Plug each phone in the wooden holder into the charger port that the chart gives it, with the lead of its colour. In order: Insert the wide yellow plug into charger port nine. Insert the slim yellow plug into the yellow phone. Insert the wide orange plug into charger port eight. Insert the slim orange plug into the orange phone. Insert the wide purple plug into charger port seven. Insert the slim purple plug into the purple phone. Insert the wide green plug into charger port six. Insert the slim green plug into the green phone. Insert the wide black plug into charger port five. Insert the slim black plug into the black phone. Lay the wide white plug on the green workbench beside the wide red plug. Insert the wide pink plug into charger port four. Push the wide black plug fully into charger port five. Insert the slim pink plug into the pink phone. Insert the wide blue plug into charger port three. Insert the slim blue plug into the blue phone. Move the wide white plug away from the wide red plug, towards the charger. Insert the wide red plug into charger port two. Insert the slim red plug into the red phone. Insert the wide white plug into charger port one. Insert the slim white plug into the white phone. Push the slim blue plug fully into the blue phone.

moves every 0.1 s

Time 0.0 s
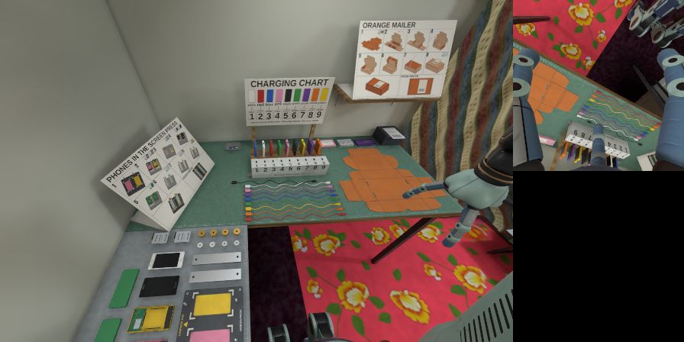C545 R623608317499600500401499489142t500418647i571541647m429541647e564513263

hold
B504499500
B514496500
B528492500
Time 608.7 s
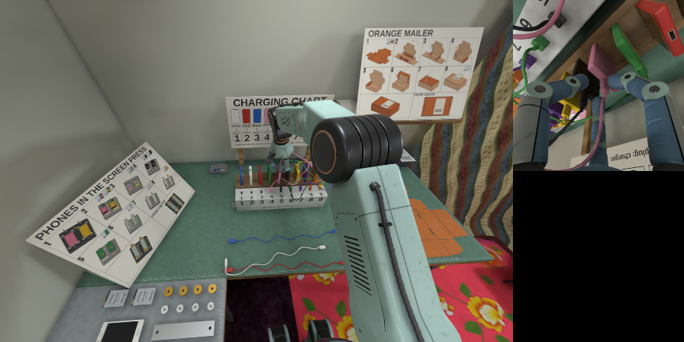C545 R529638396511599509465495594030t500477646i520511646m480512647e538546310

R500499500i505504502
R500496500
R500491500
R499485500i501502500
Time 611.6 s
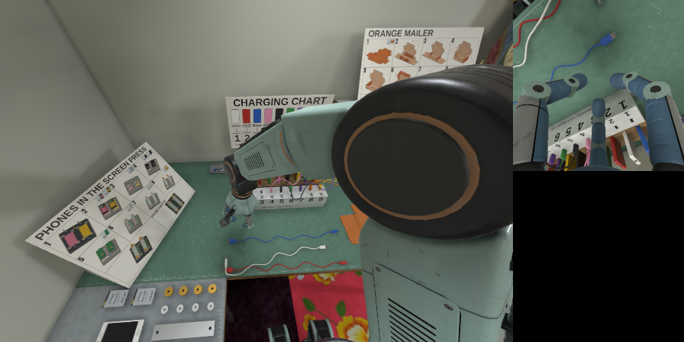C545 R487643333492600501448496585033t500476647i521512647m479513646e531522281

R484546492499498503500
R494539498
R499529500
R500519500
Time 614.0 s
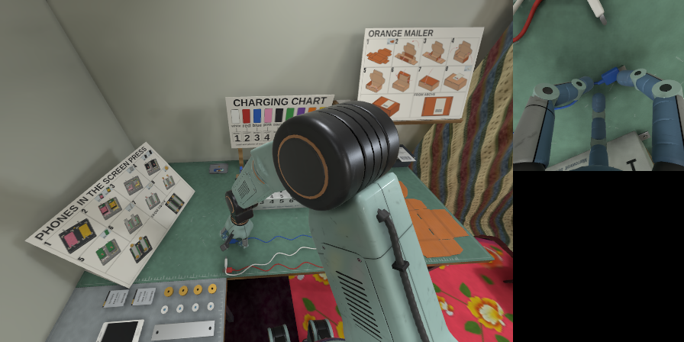C545 R484669329489599499446495584027t500484646i529517646m487508647e521534292

R499507500
R499504500
R498502500
R497502500i502500501
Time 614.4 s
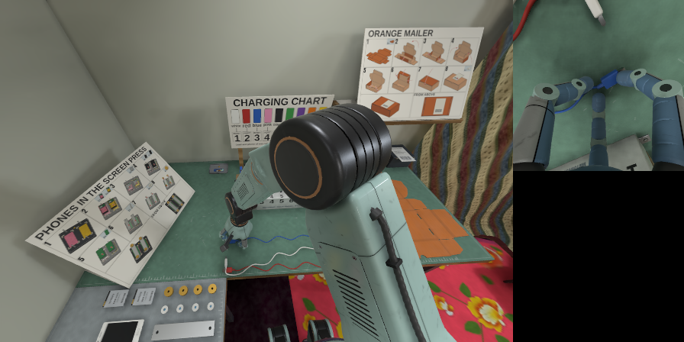C545 R483670329489599500446494584027t500484646i528517646m487508647e521535293

R497502499i501499501
hold
Ri501499501
hold
Ri502499501
Rt500504500m504497499
Rt500505500i503499501
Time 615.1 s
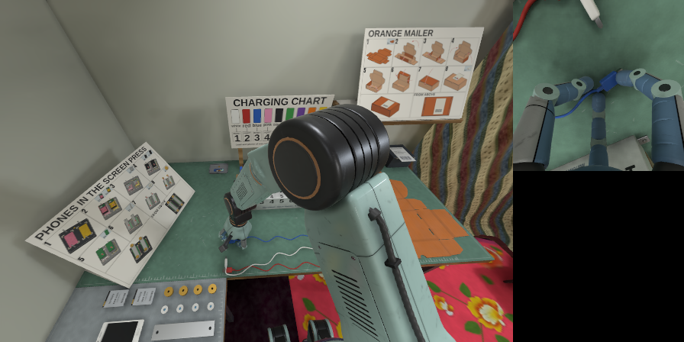C545 R483671329489599500446494584025t500485646i528516646m488508647e520535293

Rt500505500i503500501m504497499
Rt500506499i504500501m504497499
Rt500507498m504498498
Ri503500501m505497498
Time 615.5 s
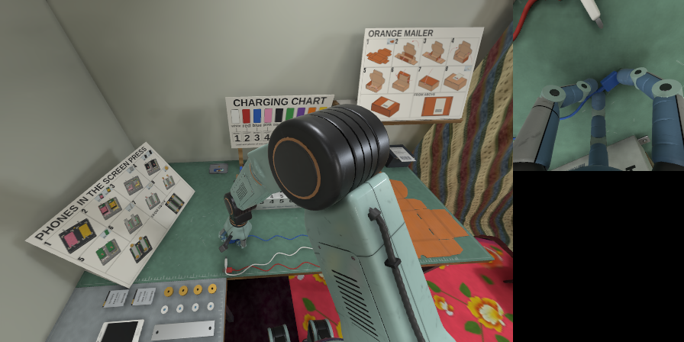C545 R483671329489599500446494584020t500491646i531517647m491505646e520535293

Rt500505498i501501501
Ri499501501
Rt500506497i497501500m504496498
Rt500507498i495501500m504495498
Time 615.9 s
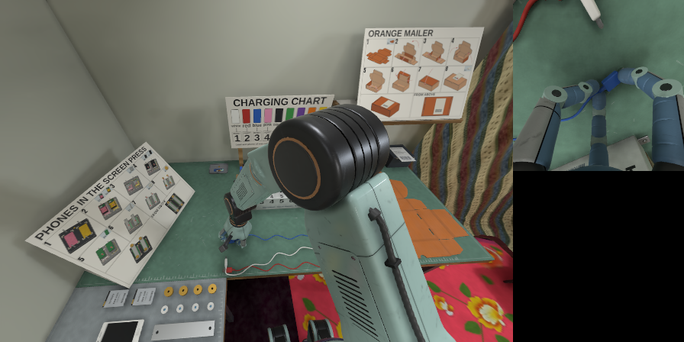C545 R483671329489599500446494584019t500493646i531517647m492506646e520535293

Ri493500499m504494498
hold
hold
Rt500499500i498498499m501499499
R498501501i495496500m501500500
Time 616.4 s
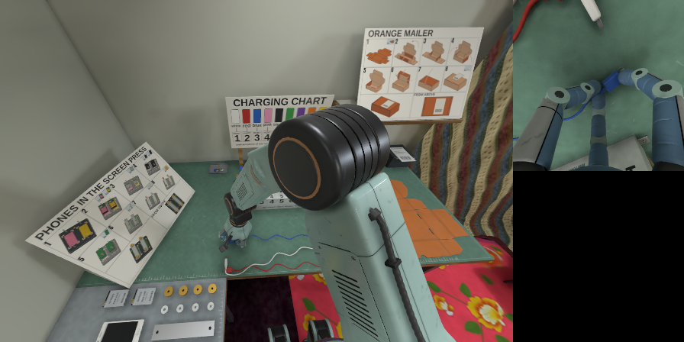C545 R483671329489599499446494584018t500494646i530518647m491505647e520535293

R497501500
R497501500i495497500
R497502500i494497499m502500499
R497502500i497499499
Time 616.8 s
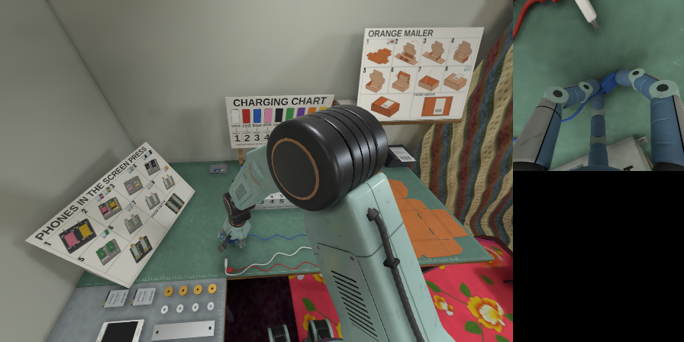C545 R482670329489599500446494584018t500492647i528516647m490505648e520535293

R497501500t500504498i494497498m507497496
R497500500t500507496i491495497m511495494
Rt500508496i490494497m512494494
R499498500i490494496m512494493
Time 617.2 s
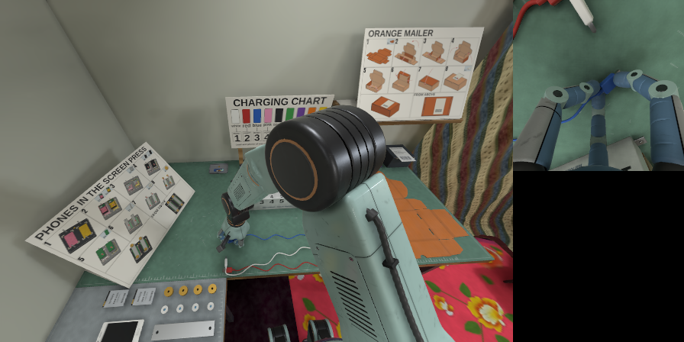C545 R481670329489599499446494584014t500494646i525515646m492504646e519535293

R499495500t500508496i489494496m512493493
R499492500
R500491500500500498500t500506497i492495497m509494494
R501493500500500493500i492494497
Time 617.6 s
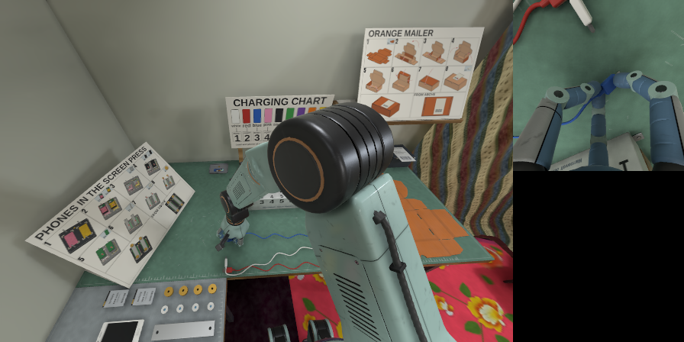C545 R481668329489599499446495584011t500495645i524515646m494504646e520534292

R501494500500500486500m508495495
R502495500501500479500
R503495500502500474500t500506497i491493496m509494494
R504494501503500472500t500507496i489493495m511493493
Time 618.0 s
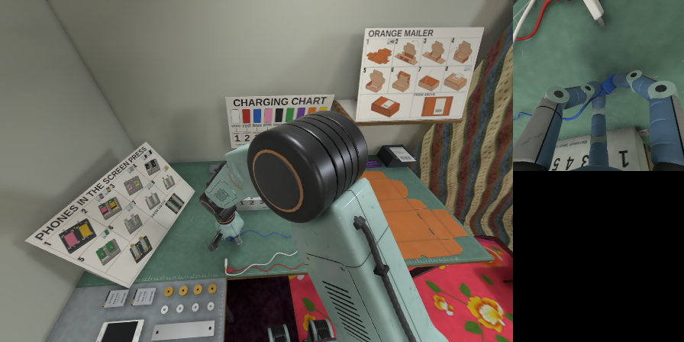C545 R483665329518598500446510584011t500495645i524515646m494504646e513537291

R505495501502500471500t500508496i488492495m512493492
R506498500502500471500
R506501500502500472500
R506502500502500476500
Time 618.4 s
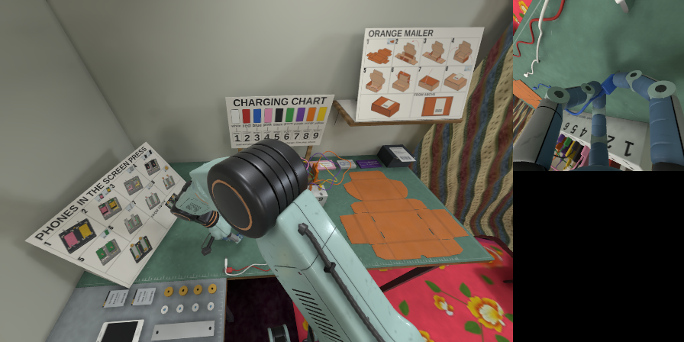C545 R486663329553585503453527584010t500496645i524515646m495504645e499549292

R505503500501500481500
R503502499501500489500i487492495
Rt500506497i489493496m509493494
Rt500505498i492494497m508494496
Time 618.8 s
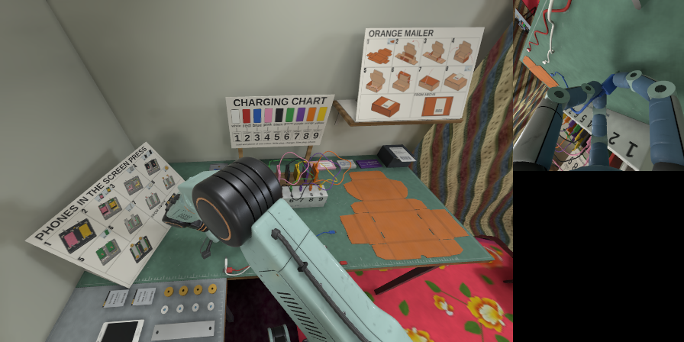C545 R488663329570571504460535585011t500495645i524515646m495505646e494556293

Rm508494495
Ri491494496m508494495
Rt500506497
R500502500
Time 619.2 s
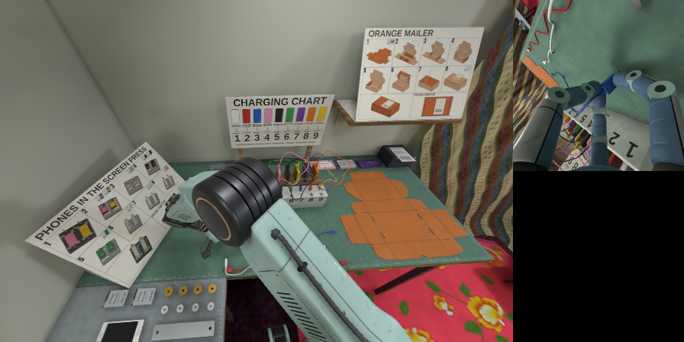C545 R488663329570571504460535585011t500495646i524515646m495504646e494556293

R500504500
R500506500
R499506500
R498504500
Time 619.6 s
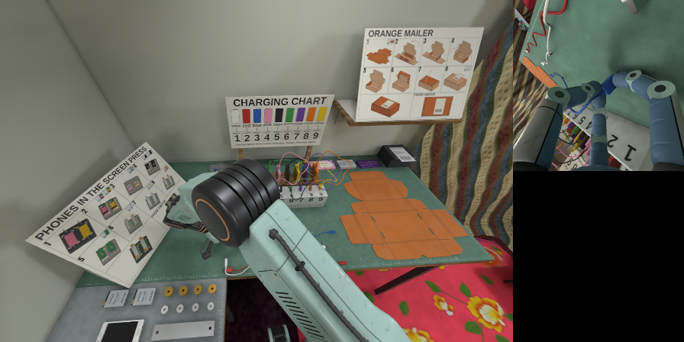C545 R488665329570571504460535585010t500495646i524515646m495504646e493557293

R496505500t500507496i490494496m510493494
R495505500500500502500t500509496i489493496m511493493
R495503500499500504500t500507497i494496498m509493494
R497500500499500510500t500506497i498499499
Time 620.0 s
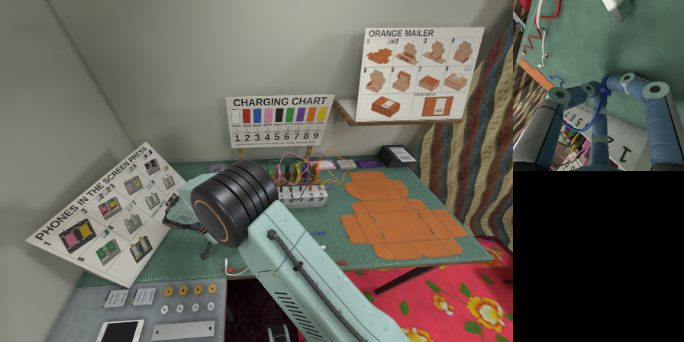C545 R487666329569572504459534584005t500496646i517510644m495505646e493558293

R500499500499500519500
R503498500499500524500t500507496i497498499m510492494
R503498500498500525500t500509496i495497499m511491493
R503499500498500526500t500510495i494496498m512490492
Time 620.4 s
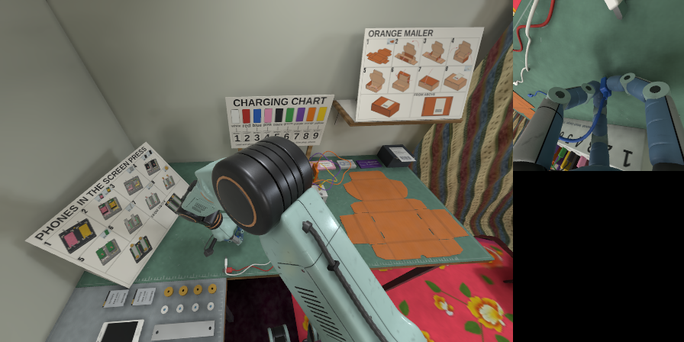C545 R486667329542591502450521584005t500496646i517510644m495506646e504544292

R504500500498500526500i493496497m513490491
R503499501499500520500t500510495m514489491
R501499501499500510500
Rt500507497i497498499m510491494
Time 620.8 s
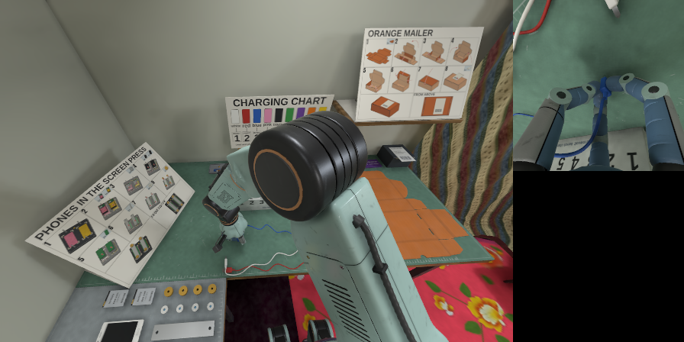C545 R486667329515599501446508584004t500496646i517510644m495506647e515536291

Rt500507496
hold
Rt500508496
Rt500509496i496498498m511491493
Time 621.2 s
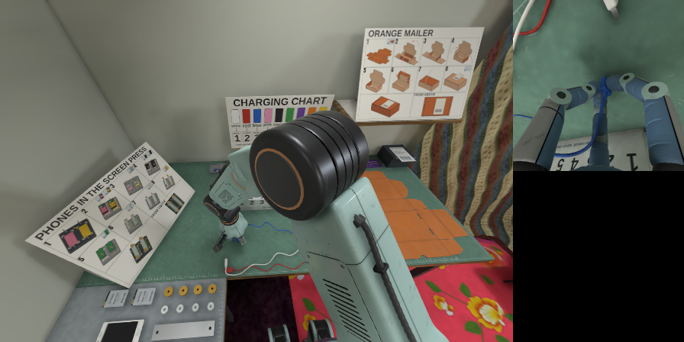C545 R486667329515599500446508584005t500496646i517510644m495506647e515536291

R500498500t500514492i489494494m518487487
R500496500t500520487i482490489m524483480
R501488501
R502477501m524482480
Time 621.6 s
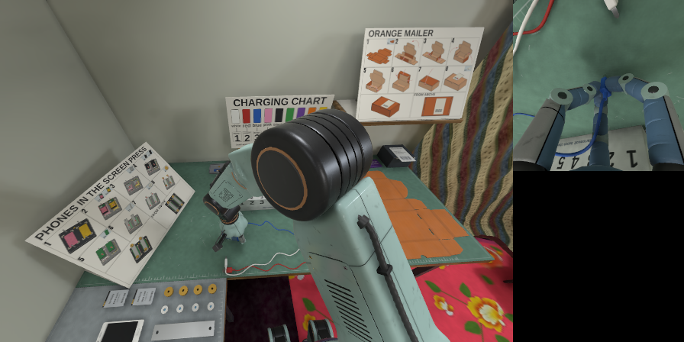C545 R486664329515599500446508584003t500497646i516509643m496506647e516535290

R510468506500501500500
R521463513500502501500
R529461519500503501500t500519487i482490490m524482479
R531462521500502501500
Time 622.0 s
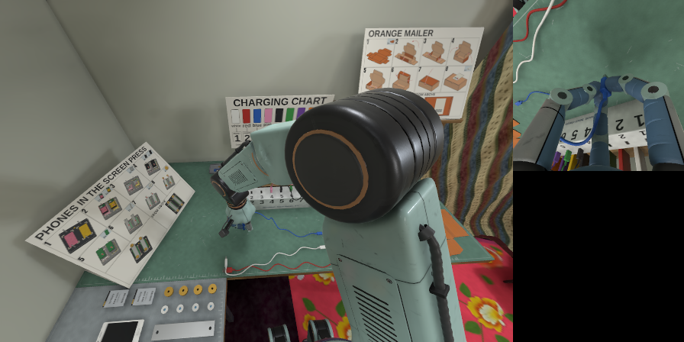C545 R492651333514599501447507585003t500497646i516509643m496506647e525527285

R529467528500502501500t500522485i479488487m527480475
R525472536500502500500t500524483i476487484m530479471
R519481543500502500500t500526481i475486482m531478469
R513489548500503500500
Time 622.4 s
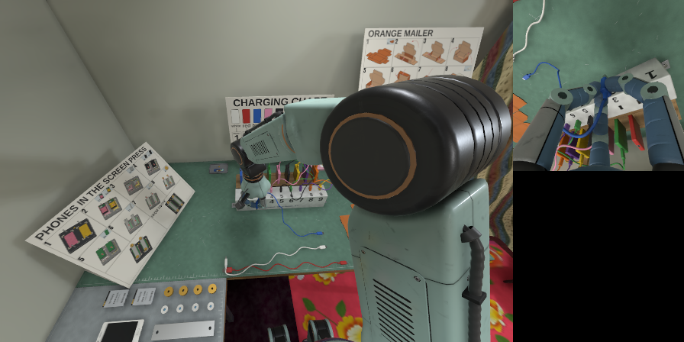C545 R505637349512599500450506587002t500498646i515509643m497506647e532525286

R510494552t500523484i478487485m529479473
R507497551500501500500t500525482i475486483m531478470
R505505541m531477469
R504517525501500500500
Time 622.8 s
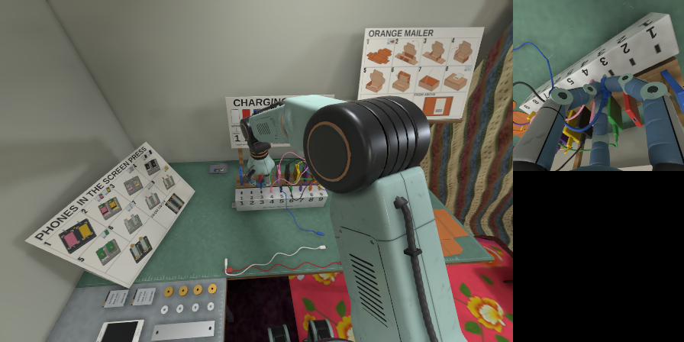C545 R508635368511599499452507588002t500498646i516508643m497507647e531535298

R502522513
R500519504m530478470
R499511500t500519487i482490489m525481478
R500504499t500518488i483491490m523482480
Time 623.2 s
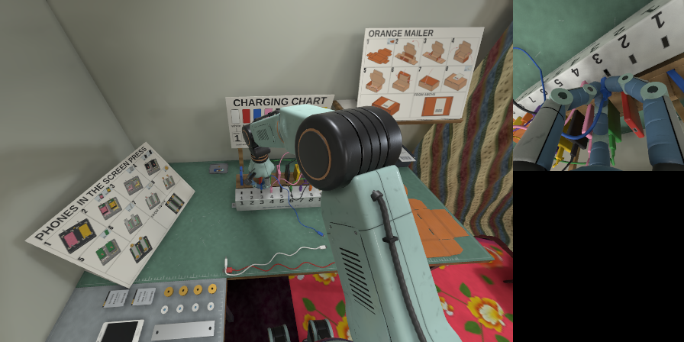C545 R509643373511599499452506588002t500498646i516508643m497506647e530540302

R500501500
hold
hold
R500504500501500500500
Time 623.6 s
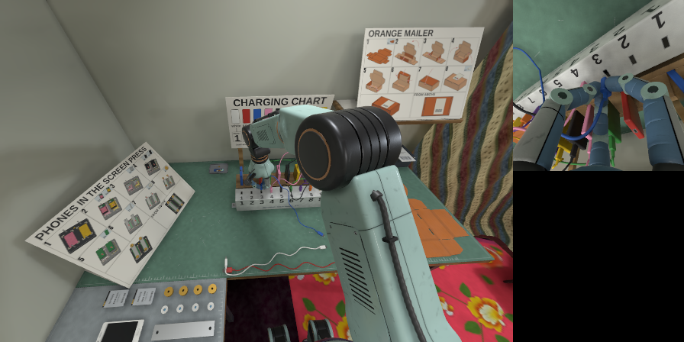C545 R509644373511599500452506588002t500497646i516509643m497506647e530540303

R501508501502501500500
R501509501502501499500
R500506501
R500504500
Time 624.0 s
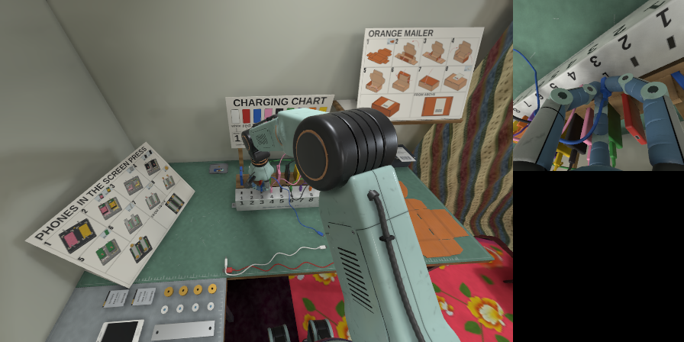C545 R509647373512599502453504588002t500497646i516509643m497506647e530540303

R500504500
R500504500
R500504500t500519488i482490490m524482479
Rt500522485i479489487m527480475
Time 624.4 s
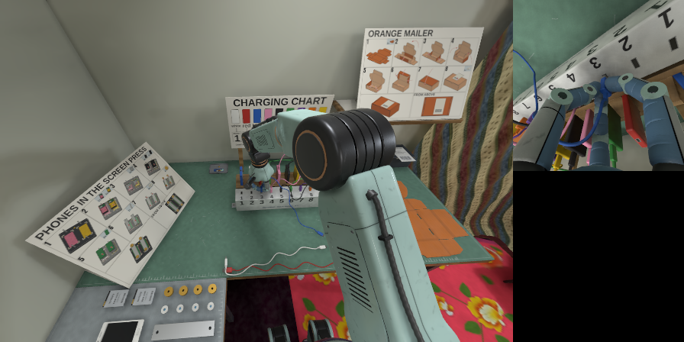C545 R509648373512599502453504588002t500497646i516509643m497506647e529541304

Rt500524483i476487484m530478471
Rt500525481i475486482m531478469
hold
Ri475486483
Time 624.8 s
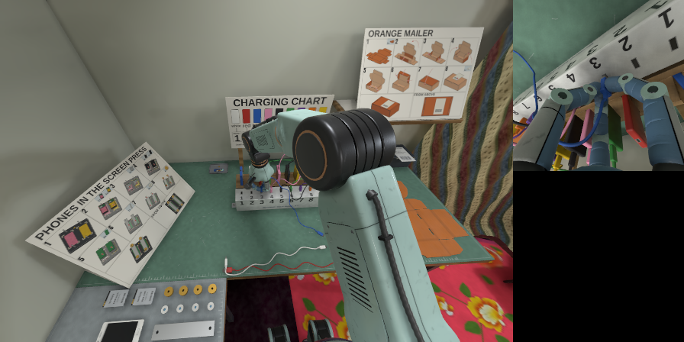C545 R509648373512599502453504588002t500498645i516508643m497507647e530541304

R500503500500496500500t500525482
R500504501500492500500
R500505501500491500500
R500505501500492500500
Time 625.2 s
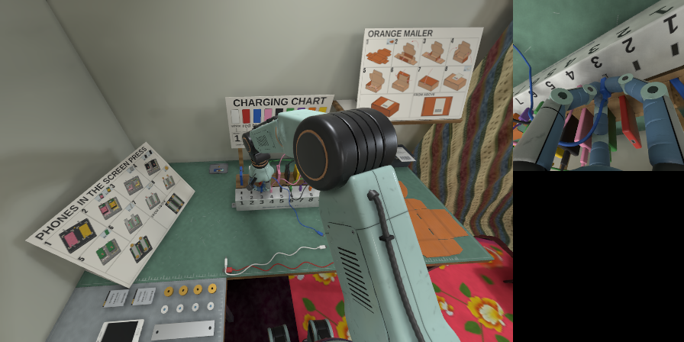C545 R509648374511599504444503583002t500498646i515509643m496506647e530541304

R500506500500499500500
R500506499499510500500
R499506499499517500500
R499507499500518499500
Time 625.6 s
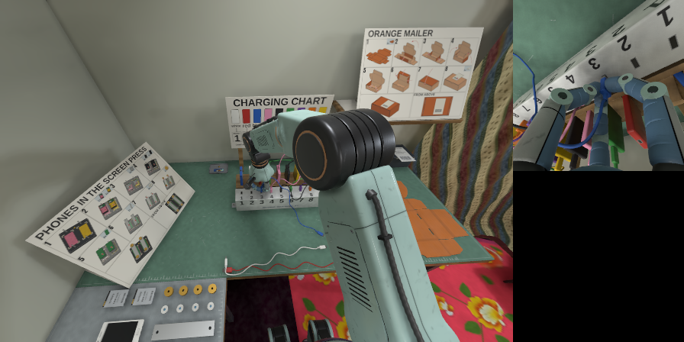C545 R509649374511599502455503589002t500498645i515508643m497506647e530541304

R500507499500509499500
R500509500499497500500
R501510501499488500500
R501509501500482499500
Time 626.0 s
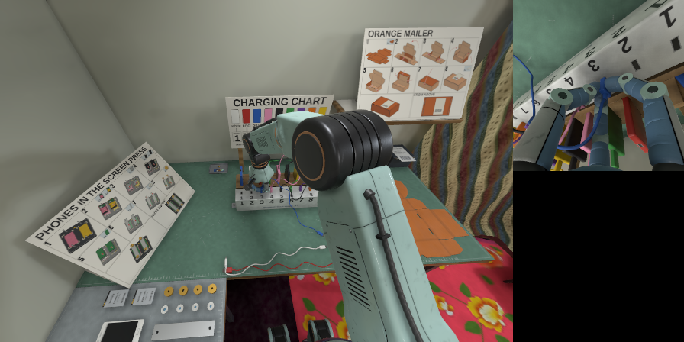C545 R509650374512599502452503588002t500498646i515508643m497506647e529542304

R500507500502489499500
R500508499503503500500
R499508499501511499500
R499508500497512496500
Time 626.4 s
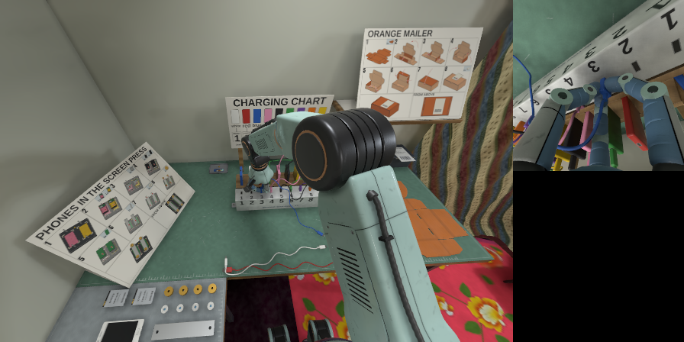C545 R509650374513599505455502589002t500498645i516508643m497506647e529541304

R500508501495505497500
R501508502494496501500
R502508502496493504500
R503509500501494505500
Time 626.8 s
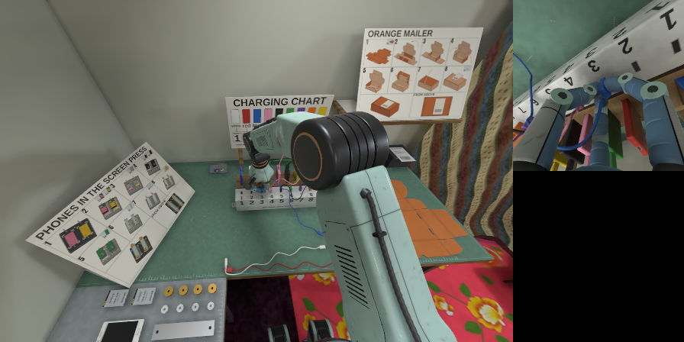C545 R509650374511599499453506588002t500498646i516507642m497506646e529543306

R502508500503497502500
R500507500501501497500
R500507500500503496500
hold
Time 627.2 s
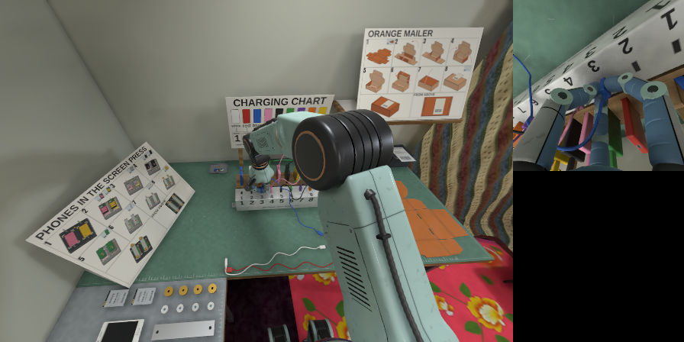C545 R509650374511599503453503588002t500498646i516507642m497506646e529541304

hold
R501505500
R501503500t500519486i479489488m525481476
R501502500t500501495i490496497m507492491
R501502500t500484500i502503503m488503499
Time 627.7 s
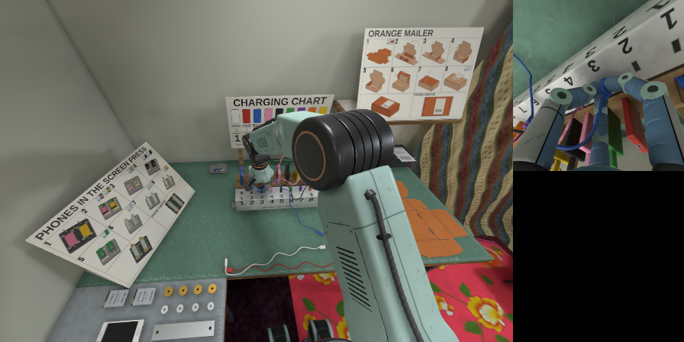C545 R509650373512599503453503588002t500496645i516507643m496506646e529541304

R501502500t500479501i505505504m483506500
R501501499t500481502i506506504m484507502
R501498500t500490502i505505503
R500495500t500497501i503502502
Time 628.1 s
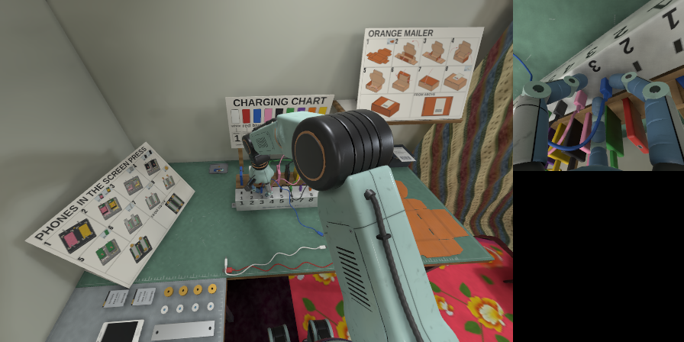C545 R509650373512599502453503588032t500475646i521513647m480511646e529541304

R500491500499500500500i501500500
R499486500t500501500i499499499
R497480500
R495478500
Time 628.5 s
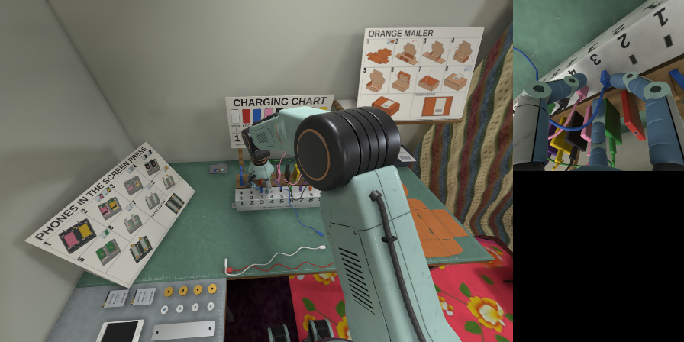C545 R509644373512599502453504588033t500475647i521512647m479512647e530539302

R496486499
hold
hold
hold
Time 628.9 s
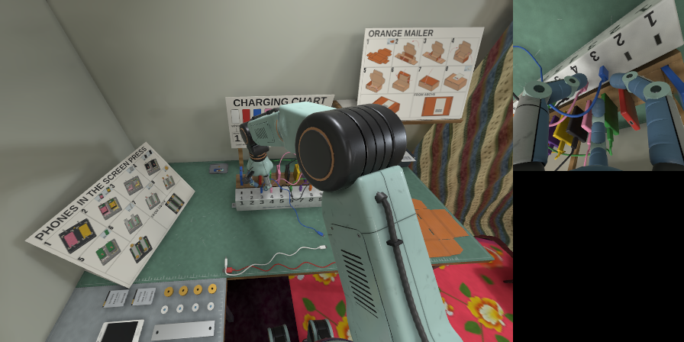C545 R508641373512599502453504588033t500476647i521512647m479512647e530538301

R493487500
R486473498500498500500
R483463489499489500500
R486461477497479500500
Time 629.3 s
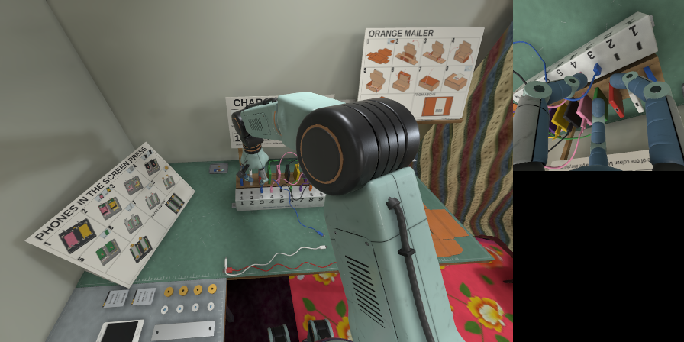C545 R503630371512599502447505585032t500476647i521512647m479512647e529535297

R498473462495465500500
R511489451494453501500
R521500447493448501500
R528508451493447501500
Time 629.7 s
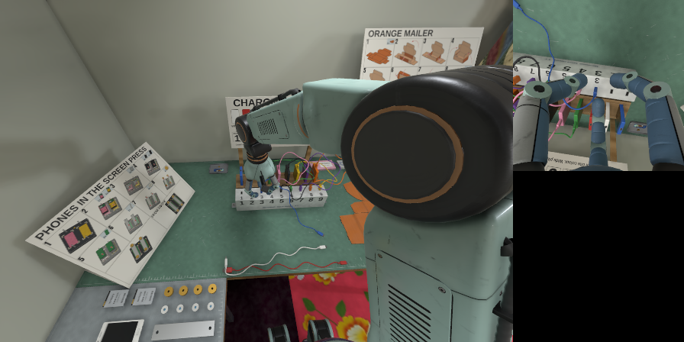C545 R507624349509600501404508525032t500476647i521512647m479512647e535522282

R536517462493448501500
R543524473494448501500
R547528482495447501500
R548529486495447501500
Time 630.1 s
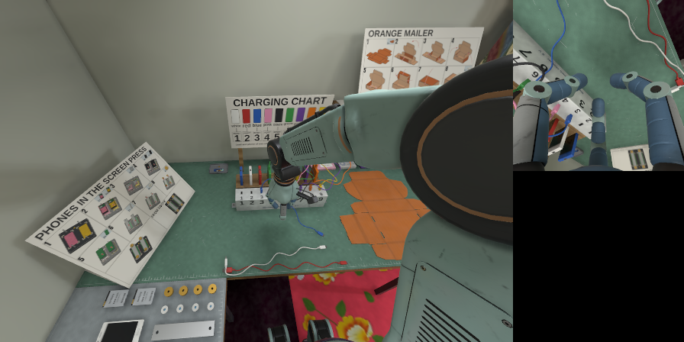C545 R526635338506600499415505448032t500476647i521512647m479512647e543517275

R550531487495447502500
R547530488496449502500
R541526490497456501500
R534521492498466501500
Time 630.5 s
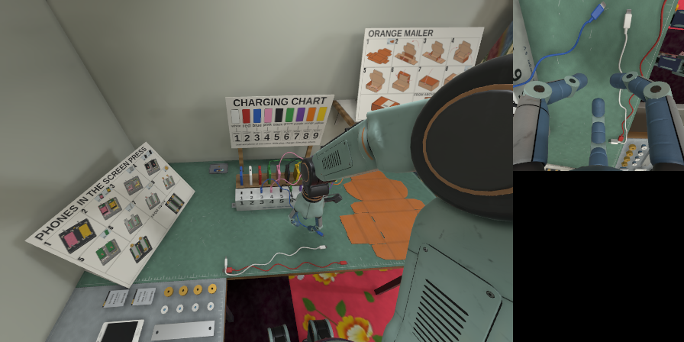C545 R545647333503600497468498405032t500476647i521512647m479512647e548518278

R525515493499481500500
R517511495
R509506498
hold
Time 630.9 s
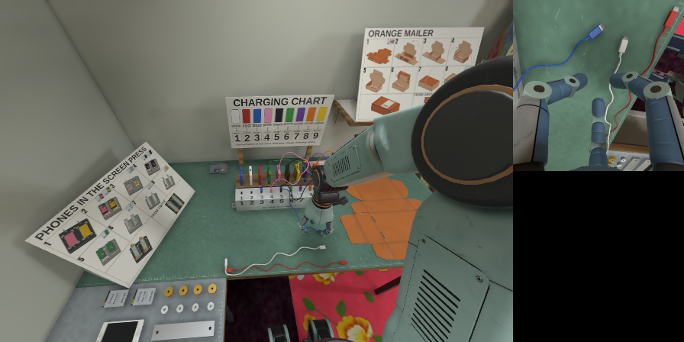C545 R552651331504600496478497402032t500476647i521512647m479512647e550519280

hold
hold
B501498500
B505491500
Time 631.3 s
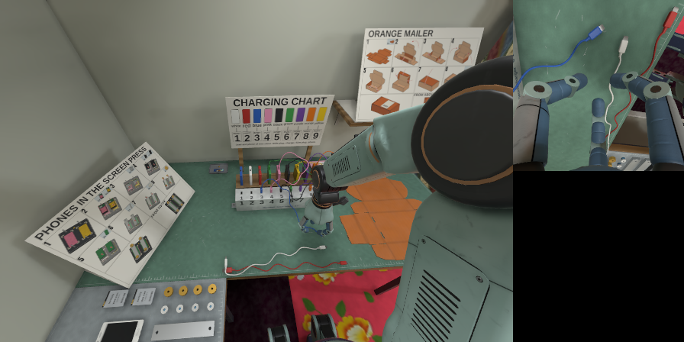C545 R552651331504600497478498402032t500476647i521512647m479512647e550519280

B510483500
R502500501500500501500 B512478500
B511480500
B507487500
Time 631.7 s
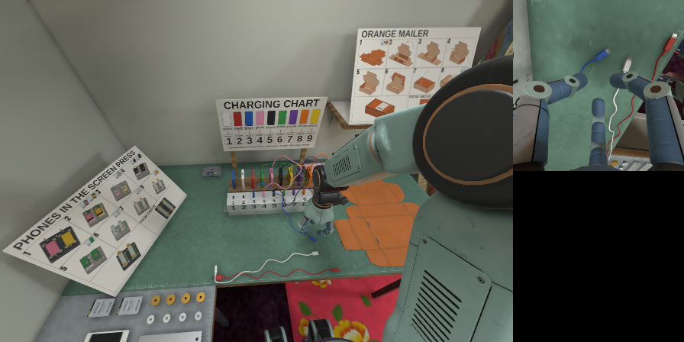C545 R551651331503600497478497402032t500476647i521512647m479512647e549519279

hold
hold
hold
hold
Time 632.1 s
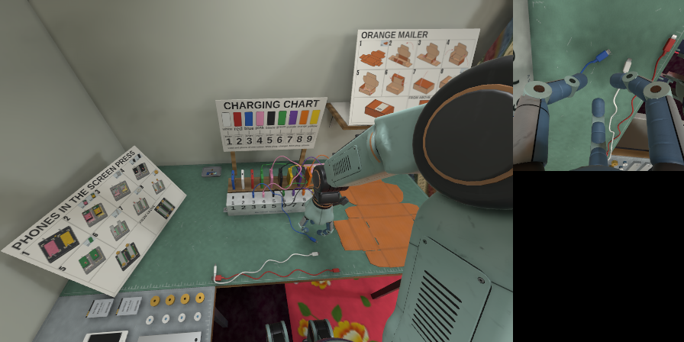C545 R552651331503600497478498402032t500476647i521512647m479512647e550519280

hold
hold
hold
R500511500500497500500
R500522500500495500500
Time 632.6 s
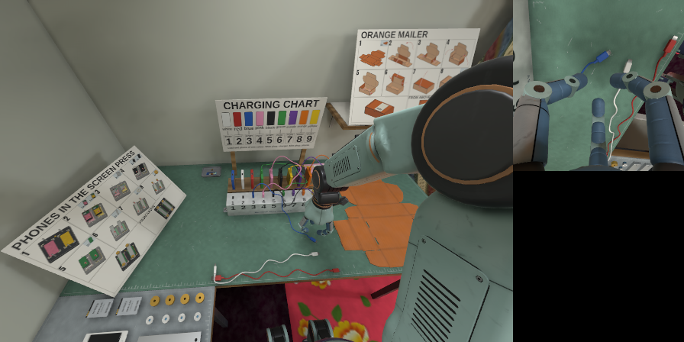C545 R551653331503600497480498402032t500476647i521512647m479512647e550520282

R500526500500494500500
R500524501500495500500
R500514500500497500500
R499504500
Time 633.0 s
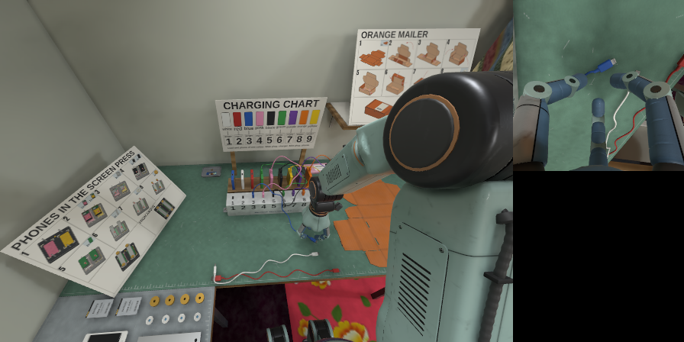C545 R552662331504600497486497401032t500476647i521512647m479512647e550524289

hold
R500500500
Rt500505501i504502500m503498501
hold
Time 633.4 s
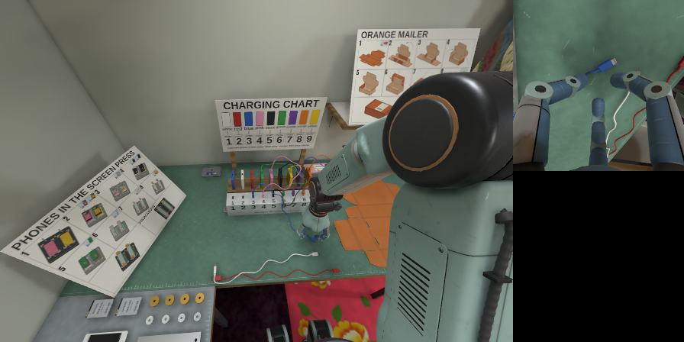C545 R551662331504600497487497401031t500478648i523513647m480511647e550524289

Rt500505500
Rt500505499i504502500m504498500
Rt500504499i504502500m505498499
Ri504502500m505498499
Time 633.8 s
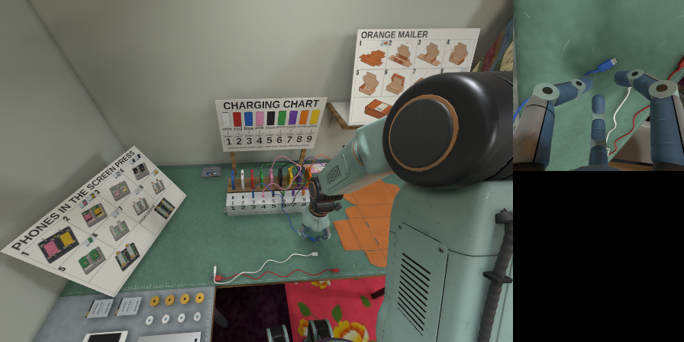C545 R551662331504600497487497401028t500483647i527515647m484509647e550524289

hold
hold
hold
hold
R500508503500500499500
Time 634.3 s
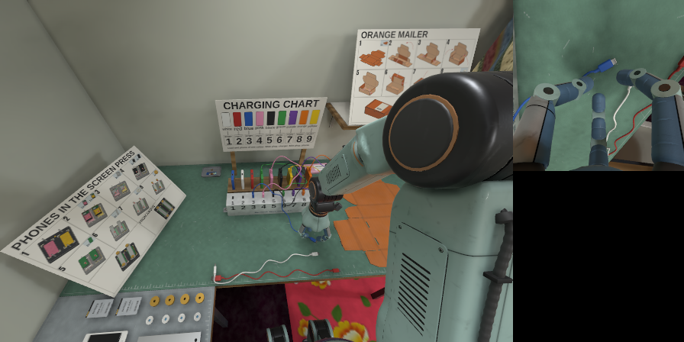C545 R551662331504600497487498401027t500484647i529517647m487508647e550524289

R501515506499499498500
R501517505
R500514502
R500510500
